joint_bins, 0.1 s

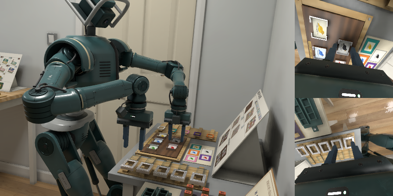R joints 44 68 -45 126 -103 101 -40, 354 -296 910, 0 -1 -100, -100 -1 0, 43. L joints 80 20 -97 94 -101 80 -15, 438 38 834, 1 0 -100, 100 -1 1, 43. Torso joints 380. Base. Camera 648 -1158 1282, -28 93 -22, 95 30 6

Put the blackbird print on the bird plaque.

128 128 128 128 128 128 128 100 130 135 128 138 128 129 130 100 128 128 128 128
